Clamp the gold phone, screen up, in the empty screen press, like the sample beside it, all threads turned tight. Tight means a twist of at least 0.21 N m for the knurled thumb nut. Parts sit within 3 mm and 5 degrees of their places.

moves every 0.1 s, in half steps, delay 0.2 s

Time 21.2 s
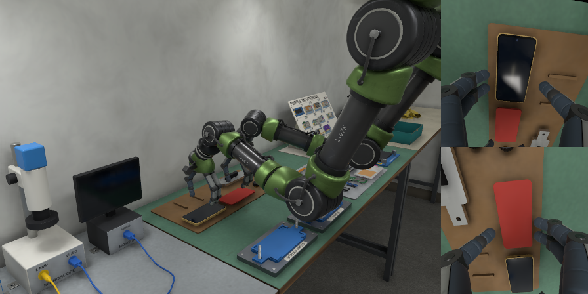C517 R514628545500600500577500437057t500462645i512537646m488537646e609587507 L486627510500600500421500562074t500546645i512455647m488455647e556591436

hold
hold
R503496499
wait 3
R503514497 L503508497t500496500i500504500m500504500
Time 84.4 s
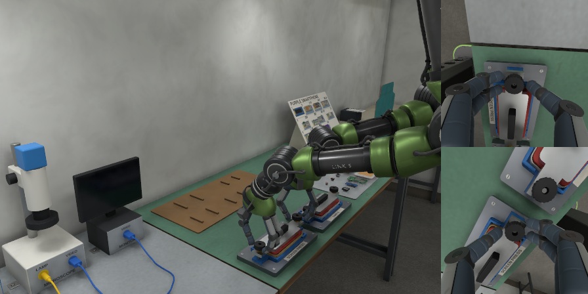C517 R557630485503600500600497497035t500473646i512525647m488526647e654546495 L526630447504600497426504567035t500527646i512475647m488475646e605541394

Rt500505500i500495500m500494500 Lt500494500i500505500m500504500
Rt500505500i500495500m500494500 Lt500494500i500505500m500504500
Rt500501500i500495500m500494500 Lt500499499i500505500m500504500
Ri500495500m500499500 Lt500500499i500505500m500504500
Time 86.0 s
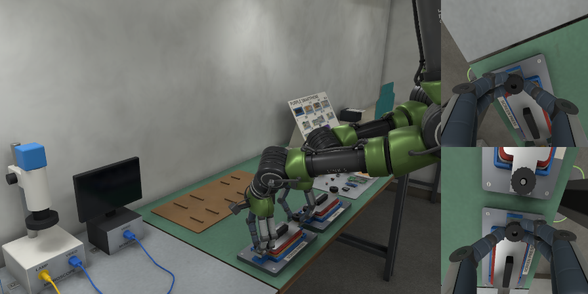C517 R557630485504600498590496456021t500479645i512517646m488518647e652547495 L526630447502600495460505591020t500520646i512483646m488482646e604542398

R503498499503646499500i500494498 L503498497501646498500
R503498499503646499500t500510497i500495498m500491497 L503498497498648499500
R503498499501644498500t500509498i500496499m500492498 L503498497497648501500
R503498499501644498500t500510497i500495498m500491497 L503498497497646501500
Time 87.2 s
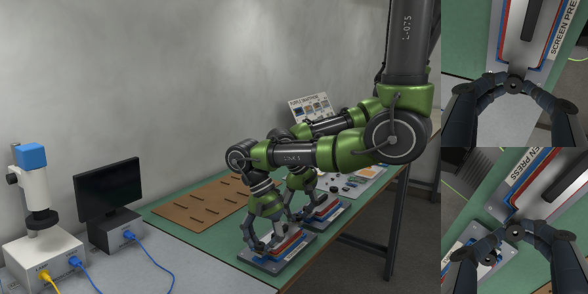C517 R558630485495600500400495497020t500480645i512517646m488518647e623542491 L527630447493600506578510438020t500519645i512482646m488481647e584546407

R503498499498646499500t500507498m500492498 L498498499496646500500
R503498499500646500500 L500498500495646502500
R503498499500646500500t500508498i500496499 L499498502495646502500
R503498499500646500500t500509497i500495498m500491497 L499498502495646502500
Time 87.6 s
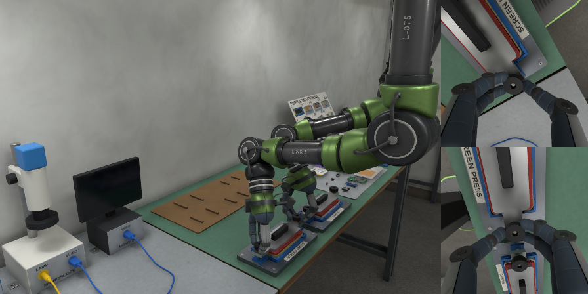C517 R557630485497600503433496574021t500480645i512517646m488518647e627544494 L526630447500600508503508400020t500519645i512482646m488481647e585546404

R503500499499646502500t500510497i500494498m500490497 L501498503497646503500
R503500499499644502500t500511496i500493497m500489496 L502498501498644504500
R502498501499642502500i500493498 L504498502500642504500
R502498501499640502500 L504498502501640503500
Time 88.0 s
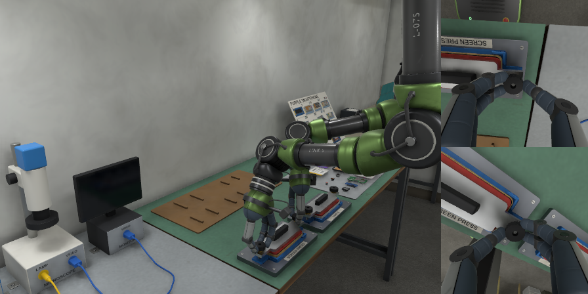C517 R557630485501600505513495599021t500480645i512517646m488518647e639546495 L526630447504600504426506433020t500519645i512482646m488481647e590545397

R502498501499628502500 L504498502501626503500
R503498499500610504500 L504498500501610503500
R503498499501596503500 L504498500501596503500
R503498499501576503500 L504498500502576501500
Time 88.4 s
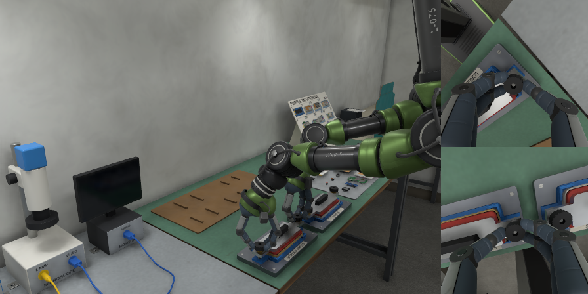C517 R557630485504600503575495566020t500480645i512517646m488518647e650547494 L526630447505600500400505499020t500519645i512482646m488481646e598542391

R503498499501546503500 L503498499502546501500
hold
hold
Lt500489496i500507498m500508496
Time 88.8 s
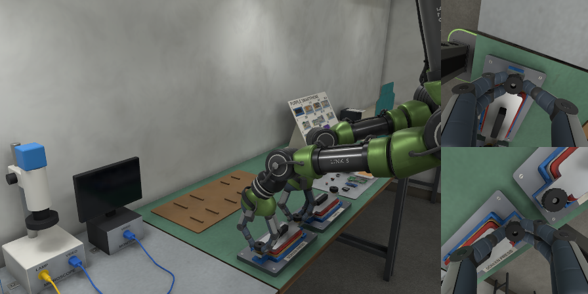C517 R557630485504600500597496522020t500480645i512517646m488518647e654547495 L526630447504600498411504546020t500519645i512482646m488481647e603541392

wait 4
L505496498
hold
hold
R503498499502494501500t500509497i500495498m500491497 L505498498500496500500t500491497i500506498m500507498
R503498499502486501500t500503499i500498499m500497499 L505498498500488500500t500496499i500502499m500502499
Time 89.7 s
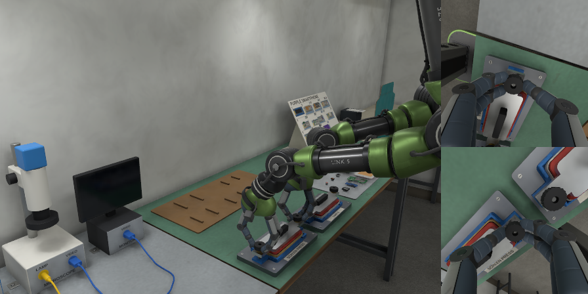C517 R557630485504600500598497521020t500480645i512517646m488518647e654546495 L526630447504600498412504547020t500519645i512482646m488481646e603541392

R503498499502462501500t500499500i500501500m500501500 L506498496501462498500t500501500i500499500m500499500
R503498497503436499500t500498500i500502500m500502500 L506498496501438498500t500502500i500498500m500498500
R503498497503416499500t500497500i500503500m500503500 L503498497500418500500t500502499i500496500m500496500
R503500499502396501500t500497500i500504500m500505500 L502498496499398502500t500502499i500495500m500495500
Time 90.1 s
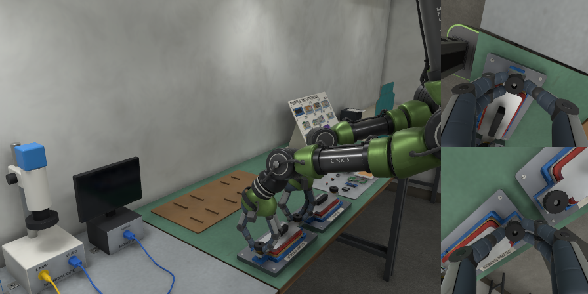C517 R557630485503600501594496533023t500478645i512518646m488519647e654546495 L526630447505600499407505536023t500522646i512482646m488481646e603541391

R503500499499378502500t500495500i500506500m500506500 L499498497499378502500t500503499i500494500
R501498498499364502500t500497500 L498498499500364500500t500503500m500498501
R499498497497356501500t500499500 L498498499500356500500t500502500m500499501
R498498499498354499500 L498498499501354498500t500501500m500499501
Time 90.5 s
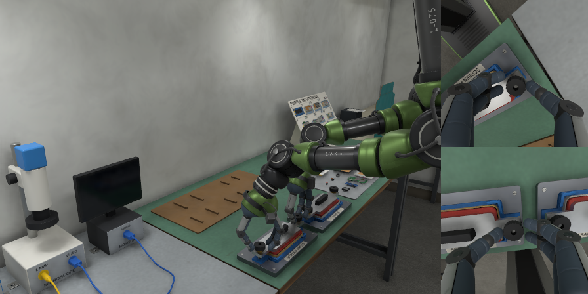C517 R558631485502600504557495582033t500474646i512523646m488524647e650547494 L527630446505600502403505475032t500526645i512477646m488476646e598542391

R500498500498356499500 L500498500501356498500
R502498501500356500500 L502498501502356496500t500499500
R504498500500356500500 L504498500503356497500
R504498500501356498500 L504498500503356499500
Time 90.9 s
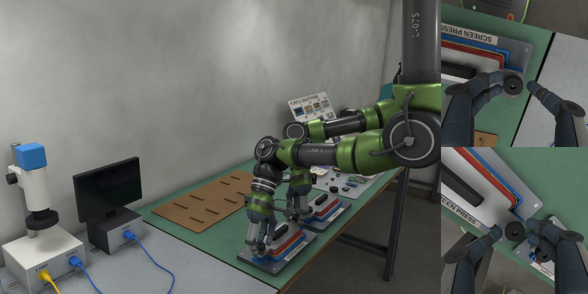C517 R558631485498600504475496597035t500473645i512525647m488526647e637546495 L526630446502600506456506411035t500527645i512475646m488475647e590545398

R504498500501356498500 L505498498503356499500
R503498499501356498500 L503498499503356499500
R503498499501356498500 L503498499503356499500
R502498501501356498500 L504498502500356500500
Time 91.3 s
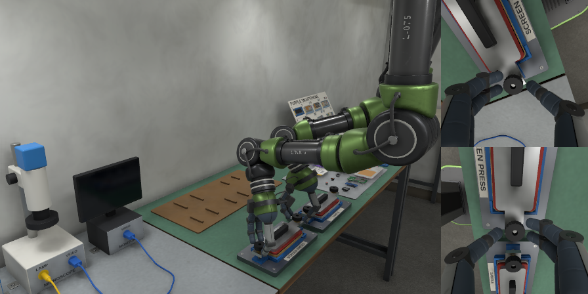C517 R558631485495600502416495554035t500473645i512525647m488526647e626543494 L527630447496600508529509405034t500526645i512475646m488475647e585546405

R504498502501356498500 L504498502499358497500
R502498501501356498500 L504498502499358497500
R502498501502356501500 L502498501500356496500
R504500502502356501500 L502498501502356496500
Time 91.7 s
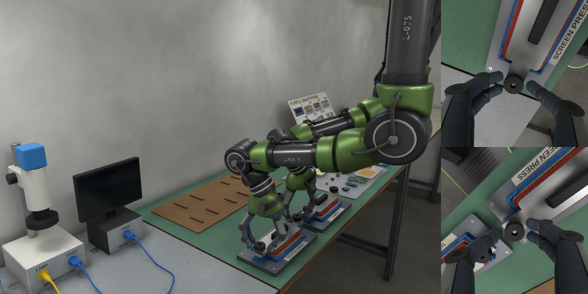C517 R557630485496600498408495461035t500473645i512525647m488526647e623542491 L527630447491600502595509469034t500526645i512475646m488475647e584546407

R504498502502356501500 L502498501502356494500
R504498502502356501500 L502498501504356495500
R502498501502356501500 L502498501503356497500
R502498501502356501500 L502498501503356497500
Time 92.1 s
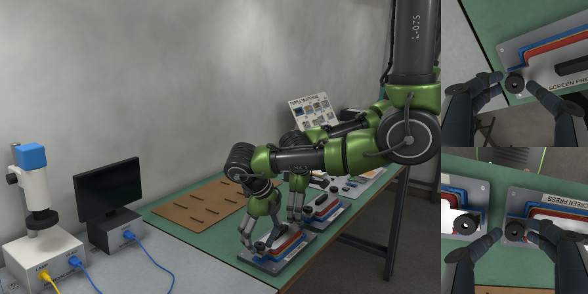C517 R557631485498600496459495409035t500473645i512525647m488526647e630544490 L526630447493600497590507542034t500526645i512475646m488475647e588546406

R503498499502356501500 L502498501503356499500
R503498499501356503500 L503498499502356501500
R503500499499358502500 L503498499502358501500
R501500498499372502500 L503498499503372503500
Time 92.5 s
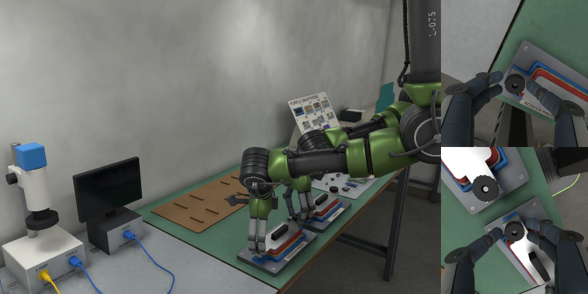C517 R557630485503600497552495415035t500473645i512525647m488526647e642546492 L526630447500600495516505598034t500526645i512475646m488475647e597544403

R500498500498392504500 L502498501501390503500
R500498500498406504500 L500498500501406503500
R497498501500428504500 L499498502501428503500
R497498501501456503500 L499498502501456503500
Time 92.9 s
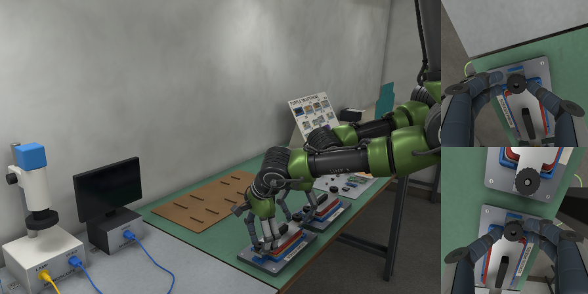C517 R558630485505600499596495472035t500473645i512525647m488526647e652547495 L527630447504600496445505584034t500526645i512475646m488475647e605542397

hold
hold
hold
hold
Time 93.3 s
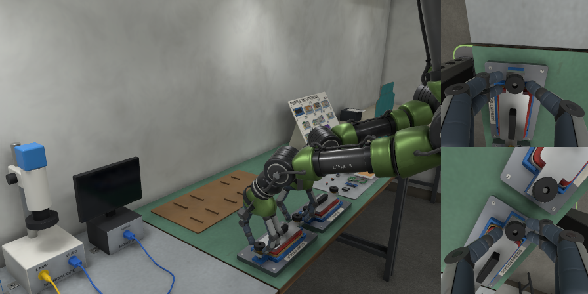C517 R557630485504600501600496497035t500473645i512525647m488526647e654546495 L526630447504600497426504567034t500526645i512475646m488475647e605541394

hold
hold
L500500500
L499502502
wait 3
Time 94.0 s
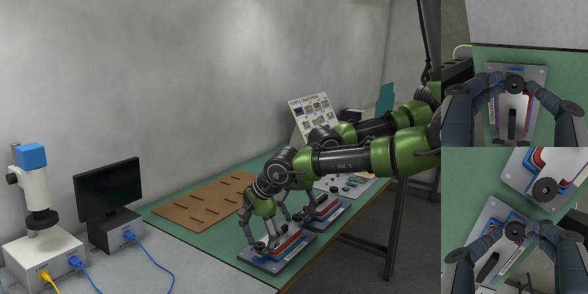C517 R557630485504600500600496497035t500473645i512525647m488526647e654546495 L526630447503600497426504567034t500526645i512475646m488475647e605541394

Rt500504500i500496500m500495499 L503498499t500496500i500503500m500504500
Rt500505500i500495500m500494499 Lt500495500i500504500m500505500
Rt500505500 Lm500505500
Rt500505500i500495500m500495500 Lt500495500i500504500m500505500
Rt500505500i500495500m500496500 Lt500501500i500504500m500505500
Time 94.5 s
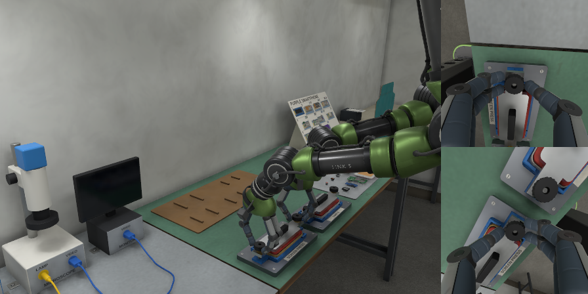C517 R557630485504600500600496497028t500477645i512522647m488522646e654546495 L526630447503600497426504567028t500523645i512478646m488478647e605541394

Rt500501500i500495500m500496500 Lt500501500i500504501m500505500
Rt500501500i500499500m500499500 Li500504501m500505500
Rt500505498i500497499m500497499 Li500505500m500500499
Rt500510496i500494497m500494498 Lt500498499i500501499m500502499
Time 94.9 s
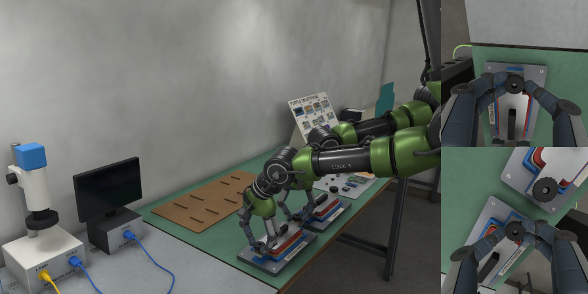C517 R557630485504600500600496497022t500479646i512519647m488519647e654546495 L526630447504600497426504567024t500523646i512481647m488483647e605541394

Rt500512495i500492497m500492497 Lt500494498i500503498m500504498
Lt500491497i500505498m500507498
Lt500492498i500506498
R503498499500504500500t500510497 L502498501500506500500
R504498500500528500500 L503500499500530500500
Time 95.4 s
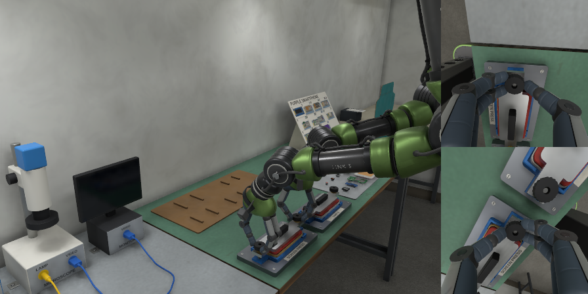C517 R557630485504600500600496497020t500481645i512518646m488518646e654547495 L526630447504600497426504567022t500522645i512482646m488483646e605541394

R504500500500556500500 L503500499500556500500m500507498
R504500502500578500500 L503500499500576500500t500493498i500507498
R504500502500600500500 L502500501500598500500t500492498
R504500500500622500500 L502500501502620501500t500490497i500508498m500507498
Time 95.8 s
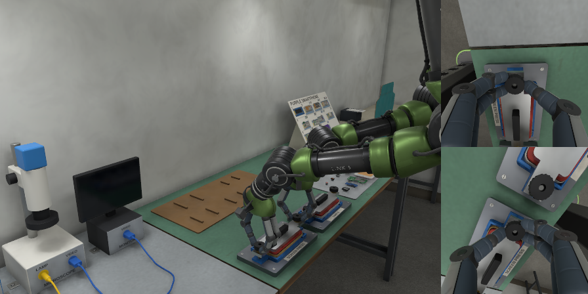C517 R557630485504600500599496489020t500480645i512518646m488517646e653547495 L526630447504600497432505573021t500522645i512482646m488484646e605541395

R504500500502636501500 L502498501502636501500
R504500502502644501500 L502498501502644501500
R504500502503646499500 L504500500500646500500i500508497m500508497
R504500500503648499500 L504500500498646499500
